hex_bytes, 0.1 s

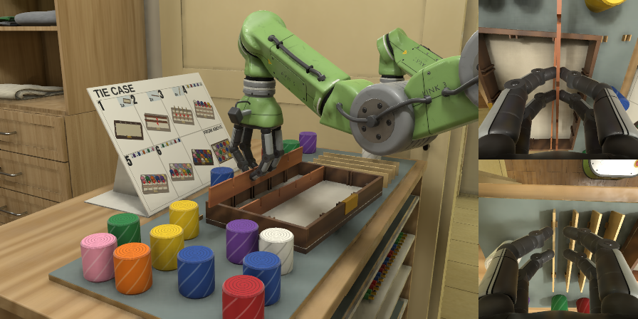R 384 297 1176, -1 100 -1, -46 -1 -89, 12, tips 18 -14 146, 18 14 146, -18 14 147, -18 -14 147. L 31 267 864, -4 100 2, -82 -4 57, 0, tips 18 6 146, 18 -7 146, -18 -7 146, -18 6 145. Base. Camera 386, 0 27 96, 100 0 0

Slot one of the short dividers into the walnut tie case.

8097EE83980680082AE6580080080080080080080080080080080080071E7347FF8187FE819FFF800800800800800800800800800800800800800800800
